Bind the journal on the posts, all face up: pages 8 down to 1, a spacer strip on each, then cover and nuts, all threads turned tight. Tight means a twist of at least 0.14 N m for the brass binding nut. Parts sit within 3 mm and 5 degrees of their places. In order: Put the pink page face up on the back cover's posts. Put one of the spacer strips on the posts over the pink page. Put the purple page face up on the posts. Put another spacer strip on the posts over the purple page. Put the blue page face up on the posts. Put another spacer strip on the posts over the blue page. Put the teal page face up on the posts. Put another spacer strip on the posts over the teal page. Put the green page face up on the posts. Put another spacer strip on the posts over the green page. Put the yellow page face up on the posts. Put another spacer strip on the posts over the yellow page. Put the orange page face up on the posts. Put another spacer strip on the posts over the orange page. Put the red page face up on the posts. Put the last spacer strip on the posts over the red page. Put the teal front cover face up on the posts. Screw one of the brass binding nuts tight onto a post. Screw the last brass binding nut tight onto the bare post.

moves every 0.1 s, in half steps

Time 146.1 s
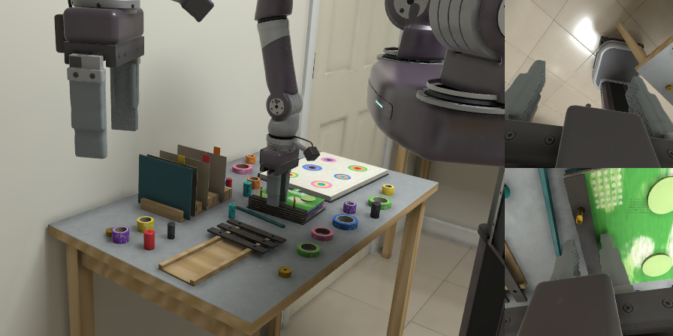C519 R522623546499600499555501584027e516496551 L466544387501600500510500600094e519445401

R477444502
R460428503
R438418505
R424418503
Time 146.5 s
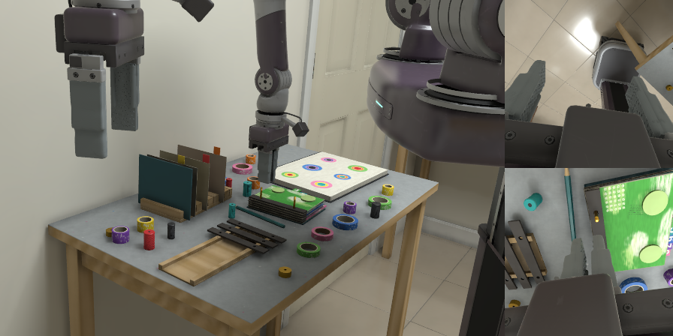C519 R513608547500600500555500584011e515481545 L466544387501600500510500600094e519445401

R408420501
R401430500500498500500
R391442498
R389458495499500503500
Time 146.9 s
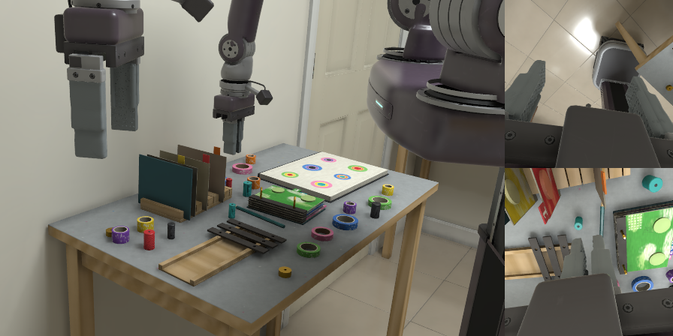C519 R492593547500600501554499584011e514471536 L466544386501600500510500600094e519445401

R388474493497500504500
R393488493495498503500
R408502492
R425512491497500504500
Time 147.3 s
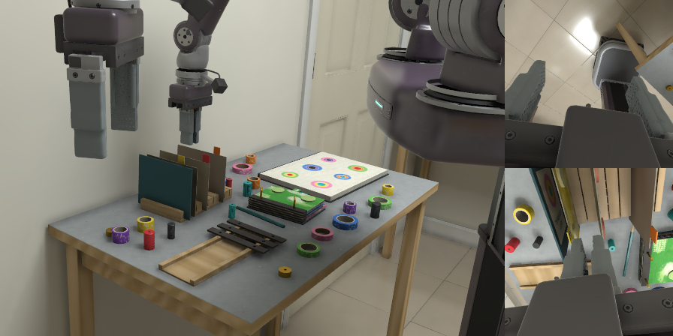C519 R469590545500600498553502584011e508477532 L465544387501600500510500600094e519445401

R453516493
R476514496
R491508500
hold
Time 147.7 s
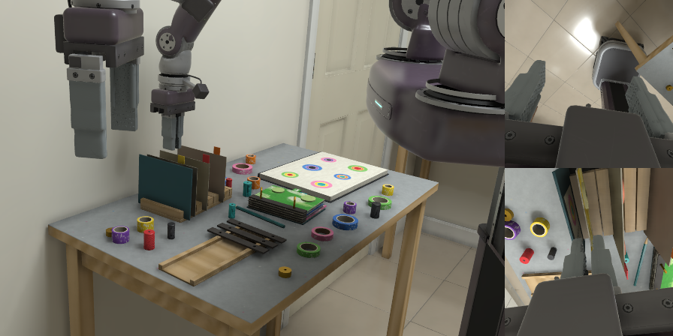C519 R461593544498600498554503584011e506483531 L466544386501600500510500600094e519445401

hold
hold
R502506499500498500500
R502514499
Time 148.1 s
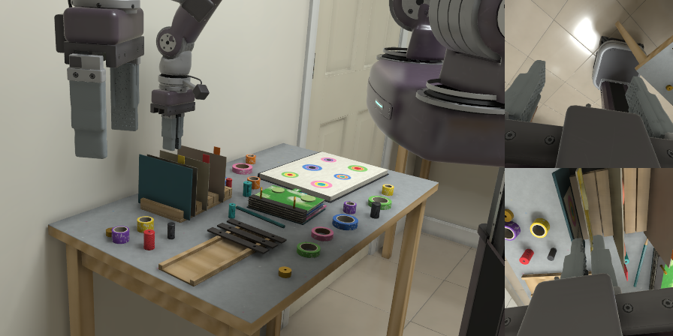C519 R461594544498600498553503585011e505483531 L466544386501600500510500600094e519445401

R502522499
R504530498
R504534498
R502534499
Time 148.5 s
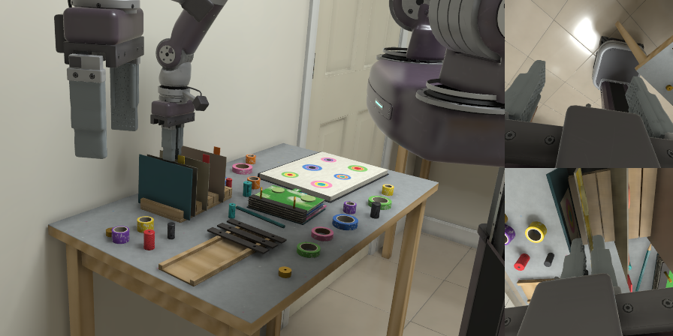C519 R461599544498600498553503585011e504489532 L466544386501600500510500600094e519445401

R500528500
R501522497503500501500
R500514496504500498500
R498506496505500497500
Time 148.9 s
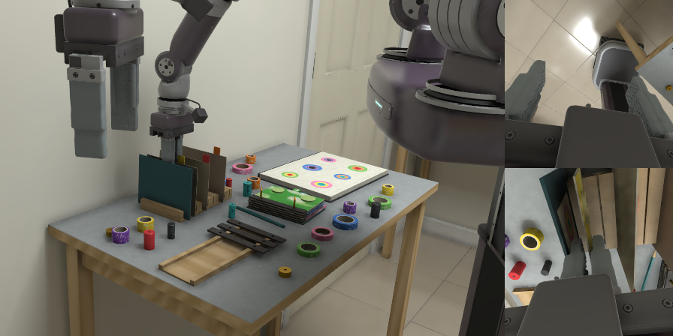C519 R461606543499600499553501585011e503494531 L466544387501600500510500600094e519445401

hold
hold
hold
R504498500500500500489
